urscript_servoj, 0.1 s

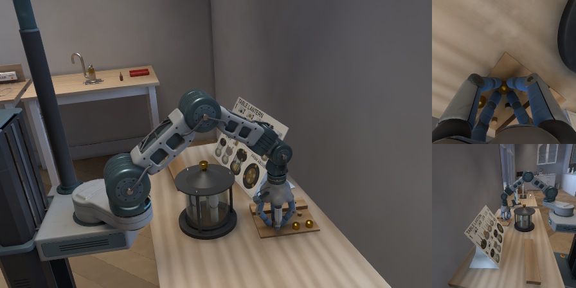R joints 46 -57 46 87 0 47 -70, 614 -34 29, 0 0 -100, 16 99 0, 22, tips 0 -20 158, 21 0 158, 0 21 158, -21 0 158. Torso joints 591. Base. Camera 307 -974 785, 12 90 -43, 99 -15 -5
servoj([0.7995, -0.9898, 0.7993, 1.5245, -0.0025, 0.8173, -1.2201])
rq_move(219)
set_thumb([0.000, -0.020, 0.158])
set_index([0.021, 0.000, 0.158])
set_middle([0.000, 0.021, 0.158])
set_ring([-0.021, 0.000, 0.158])
set_torso([0.591])
set_base([0.000, 0.000, 0.0000])

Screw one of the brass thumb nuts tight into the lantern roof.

servoj([0.7993, -0.9894, 0.7778, 1.5270, -0.0027, 0.8363, -1.2203])
rq_move(247)
set_thumb([0.000, -0.012, 0.154])
set_index([0.009, 0.000, 0.152])
set_middle([0.000, 0.009, 0.152])
set_ring([-0.009, 0.000, 0.152])
set_base([0.000, 0.000, 0.0002])
